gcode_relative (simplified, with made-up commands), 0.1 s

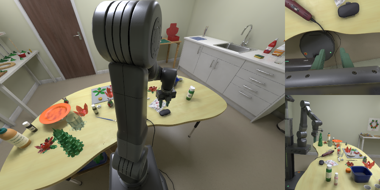R 329 -249 247, -1 -1 -100, 3 -100 1, 37. Base. Camera -87 -18 738, 73 -15 -66, -20 -98 0

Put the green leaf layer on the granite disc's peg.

G91 G1 X17.9 Y14.7 Z-4.0
